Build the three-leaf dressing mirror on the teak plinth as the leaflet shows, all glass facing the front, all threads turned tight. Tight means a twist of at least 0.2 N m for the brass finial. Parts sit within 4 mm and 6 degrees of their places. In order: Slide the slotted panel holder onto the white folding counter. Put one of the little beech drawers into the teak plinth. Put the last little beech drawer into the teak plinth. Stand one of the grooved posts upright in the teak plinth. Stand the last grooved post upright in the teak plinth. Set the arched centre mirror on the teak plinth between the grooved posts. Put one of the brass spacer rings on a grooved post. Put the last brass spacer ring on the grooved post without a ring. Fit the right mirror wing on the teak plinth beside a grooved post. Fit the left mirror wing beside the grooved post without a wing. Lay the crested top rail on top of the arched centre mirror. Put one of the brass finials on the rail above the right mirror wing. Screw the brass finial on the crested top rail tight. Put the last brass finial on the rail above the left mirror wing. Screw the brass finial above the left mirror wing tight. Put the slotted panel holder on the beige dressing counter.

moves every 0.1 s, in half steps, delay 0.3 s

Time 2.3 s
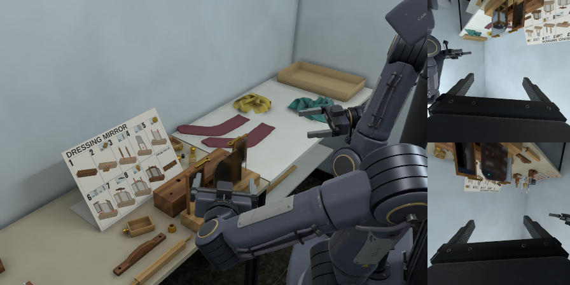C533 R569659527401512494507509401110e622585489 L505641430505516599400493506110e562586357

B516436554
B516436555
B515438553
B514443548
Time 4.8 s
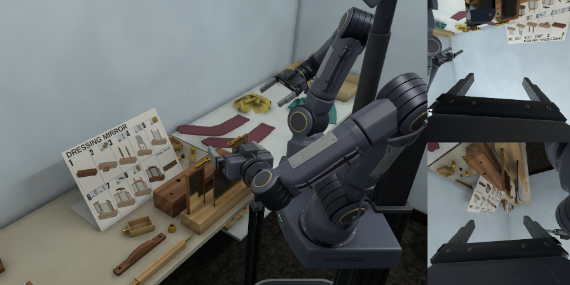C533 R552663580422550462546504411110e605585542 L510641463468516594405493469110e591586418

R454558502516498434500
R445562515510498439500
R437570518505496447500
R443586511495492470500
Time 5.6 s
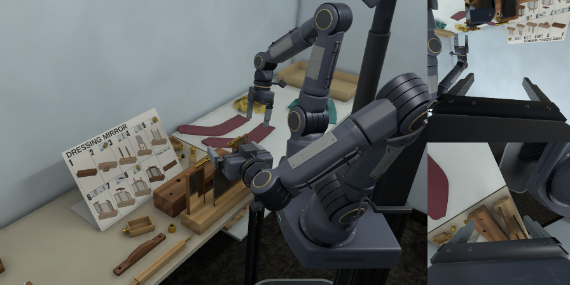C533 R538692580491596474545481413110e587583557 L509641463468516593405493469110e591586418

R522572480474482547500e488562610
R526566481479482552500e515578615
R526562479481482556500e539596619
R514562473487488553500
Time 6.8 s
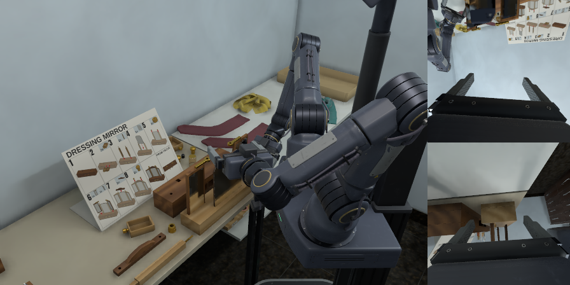C533 R538735567448557437577499436110e587627619 L509641464468516594405493469110e591586418

hold
R491512485
R479524472
R470532463
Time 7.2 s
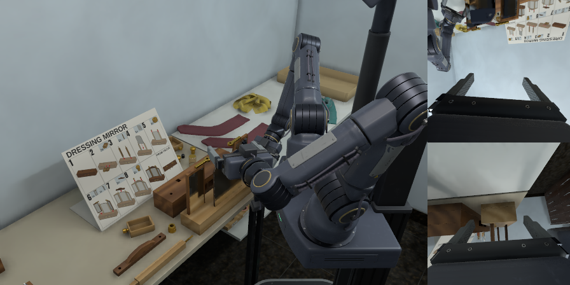C533 R538735567447557437577500436110e588627619 L509641464468516594405493469110e591586418

R468534461
R473530466
R482522476
R491510487
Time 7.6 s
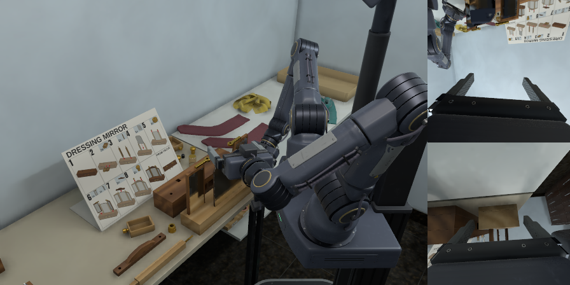C533 R534739562447557437577500436110e587635623 L509641463468516594405493469110e591586418

hold
hold
R502498500502500500460
R502498500500500500460
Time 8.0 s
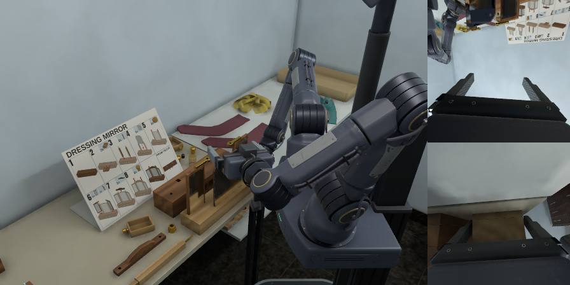C533 R529744557447557437577500436110e587645626 L509641464468516594405493469110e591586418

R502500500500500500460
R500500500
R500498498500500500460
R500498498500500500490
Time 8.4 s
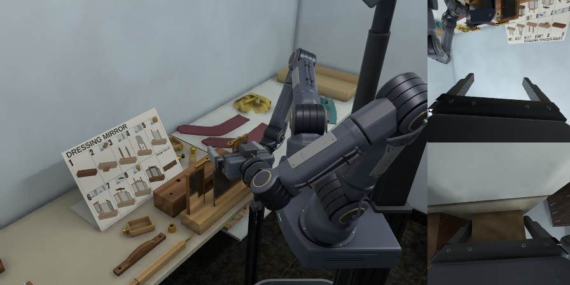C533 R529744557447557437577500436110e587645626 L509641463468516594405493469110e591586418

R500498498500500500490
R500498498500500500490
hold
hold
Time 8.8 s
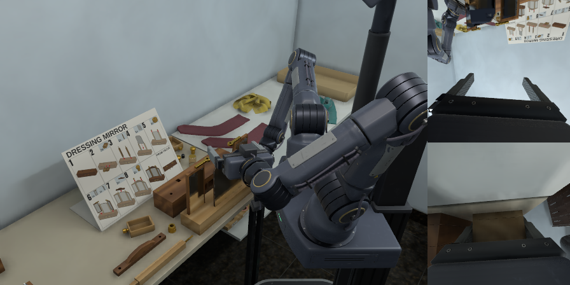C533 R529744557448557437577500436090e587645626 L509641464468516594405493469110e591586418

hold
hold
hold
R500494498502500500500
R500492498
R500490498502500500500
R500490498502500500500
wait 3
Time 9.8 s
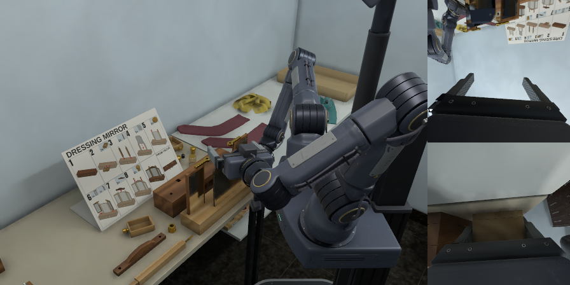C533 R529744557448558437577500436090e587644626 L509641464468516594405493469110e591586418

R509494507
R518492518502500500500
R529492531
R538492543
R549494556
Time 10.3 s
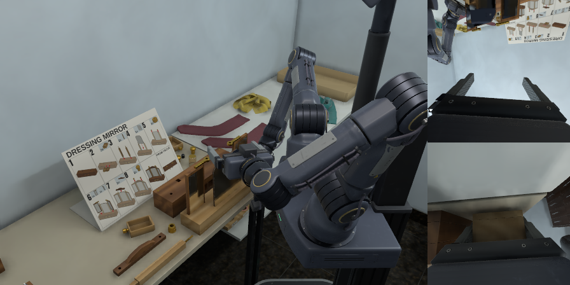C533 R529743557448559438577500436090e587643625 L509641464468516594405493469110e591586418

R558496567
R561496573
R565498576
R565500576
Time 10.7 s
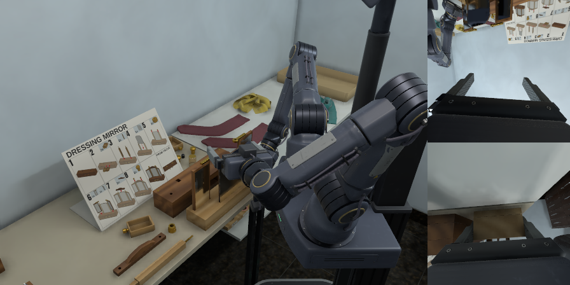C533 R536743565449560438577500436090e587636623 L509641463468516594405493469110e591586418

R565500578
R568500580
R570502582
R570502582e524500496
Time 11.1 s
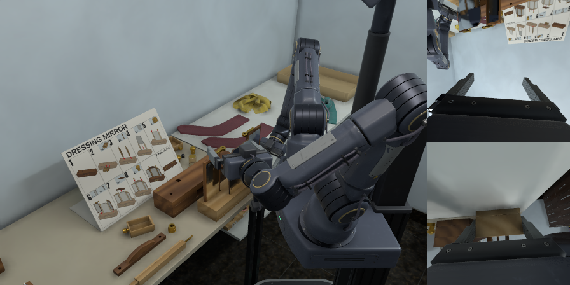C533 R547742578448558437577500436090e589631621 L509641463468516594405493469110e591586418

R570500584e526502496
R572500586e522506498
R570500580e520510500
R567500578e520514502
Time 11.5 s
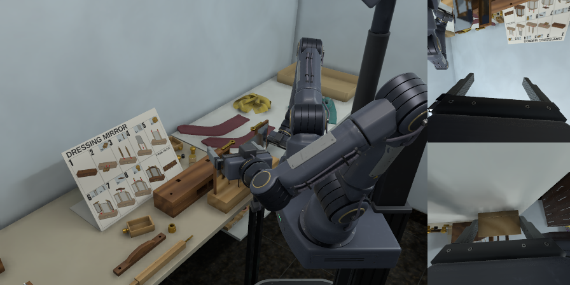C533 R558742591448558437577500437090e592631620 L509641463468516594405493469110e591586418

R563498571500500498460
R540500544500500500460
R516500517502500500460
hold
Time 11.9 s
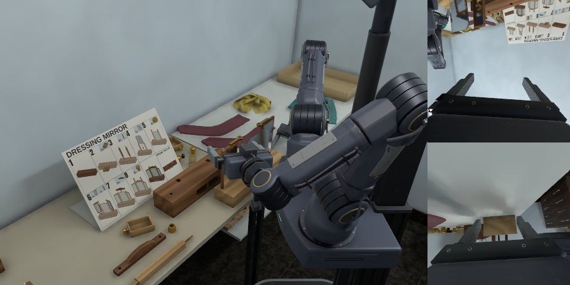C533 R572742608448559438577501436080e597633621 L510641464468516594405493469110e591586418

R498498498500500500460
R500500498500500500460
R500498498500500500460
hold
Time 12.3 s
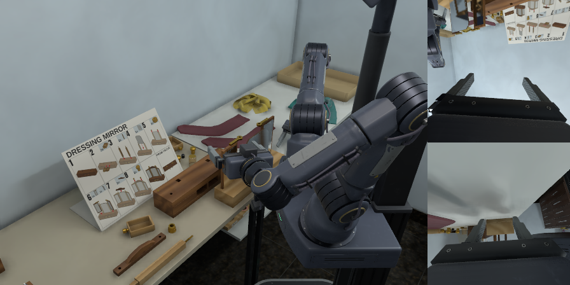C533 R577742614448559438577501436055e598635621 L510641464468516594405493469110e591586418

hold
R500500500500500500540
R500500500500500500540
R500498498500500500540
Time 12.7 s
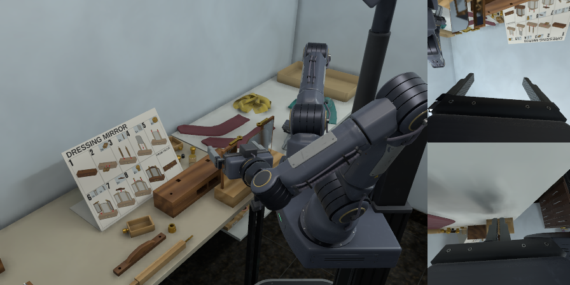C533 R577742614448559438577500436000e598635621 L510641464468516594405493469110e591586418

R502498498500500500540
R502498498500500500540
R500500498500500500540
R500500498502500500540
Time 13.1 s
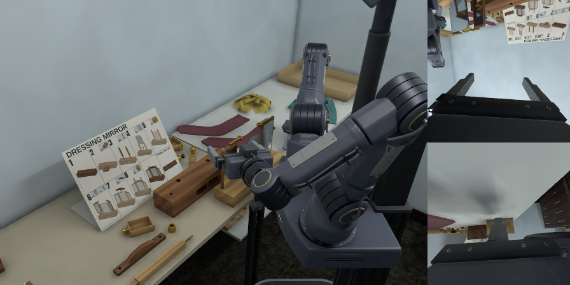C533 R577742614448559438577500436004e598636621 L510641464468516594405493469110e591586418

R500498500502500500540
R500498500500500500540
R500498498500500500540
R500498498500500500526
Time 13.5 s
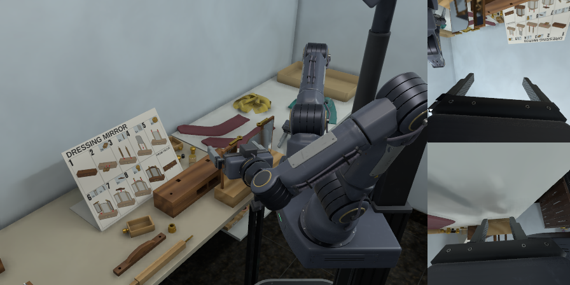C533 R577742614449559438577501436055e598636621 L510641464468516594405493469110e591586418

hold
R498500496
R486502479
R468502459498500500500
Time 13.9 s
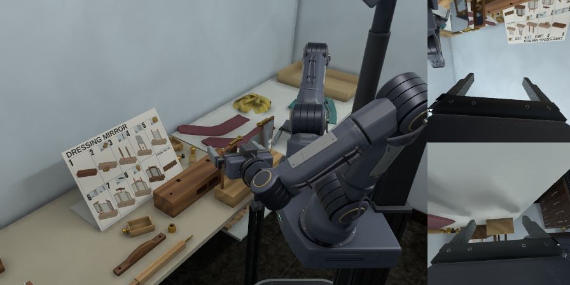C533 R577742614449559438577501436110e598635621 L510641464468516594405493469110e591586418

R455504444
R448504435498500502500
R443504431
R448504435
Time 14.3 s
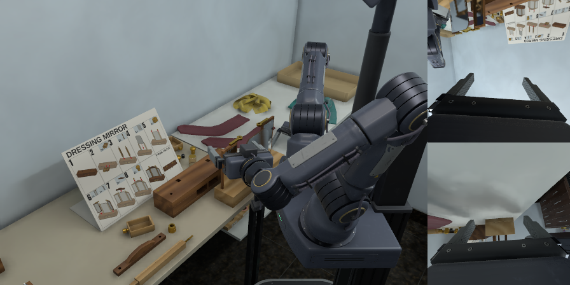C533 R573743610448559438577500436110e597634621 L510641464468516594405493469110e591586418

R459502448
R470500461
R484498479
R495498492
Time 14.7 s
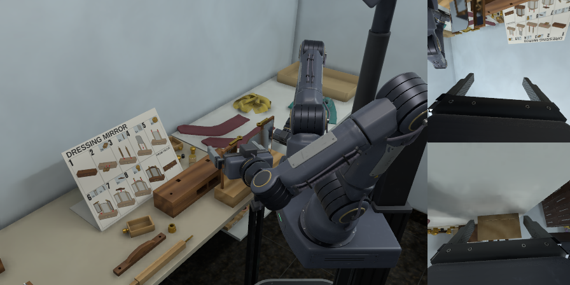C533 R561744594448558437577500436110e593633621 L509641464468516594405493469110e591586418

hold
R500498500500500500460
R502498500500500500460
R502498500500500500460
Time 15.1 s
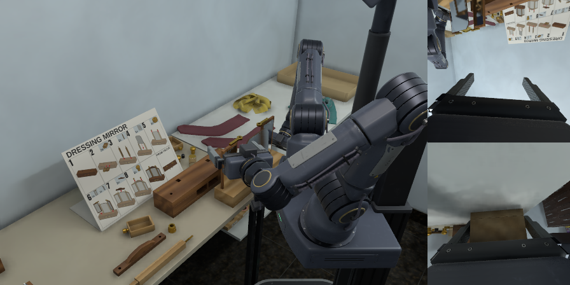C533 R557744590448558437577500436110e592632621 L509641464468516594405493469110e591586418

R500500500500500500460
R500500500500500500460
R502500498500500500490
R502500498500500500490
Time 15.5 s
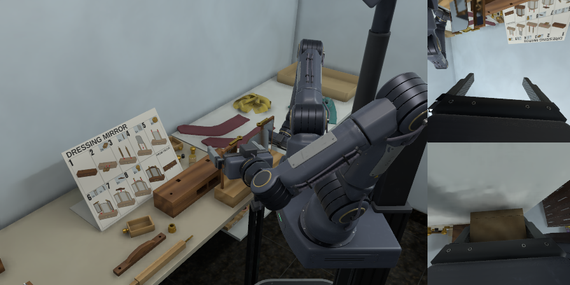C533 R557744590448558437577500436090e592632621 L509641464468516594405493469110e591586418

R502500498500500500490
hold
hold
hold
hold
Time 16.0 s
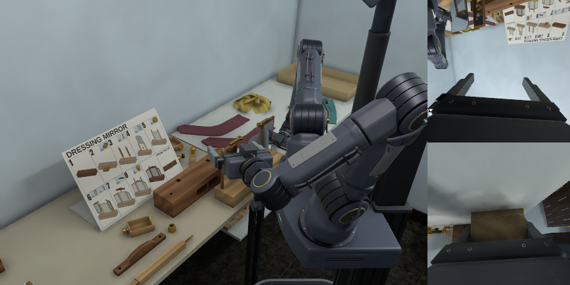C533 R557744590448558437577500436090e592632621 L509641464468516594405493469110e591586418

R504496504
R511494509502500498500
R520490518
R527490528
R534490537
R536492545
R538494545
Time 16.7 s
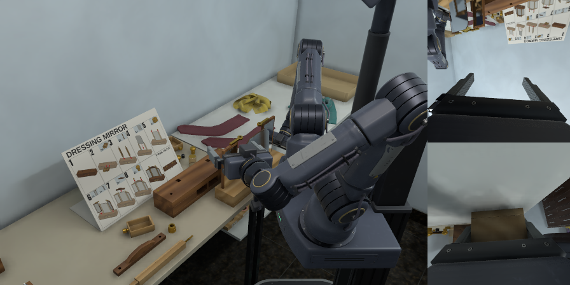C533 R559744592448559438577500436090e592631621 L509641463468516594405493469110e591586418

R543496548
R545498550e520508500
R543496550
R543496550
